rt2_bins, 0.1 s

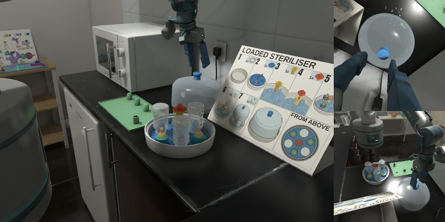R 848 73 177, 27 2 -96, -7 100 0, 54. Camera -10 -641 458, 64 65 -41, 71 -70 -1

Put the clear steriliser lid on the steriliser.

0 128 127 123 128 128 128 103
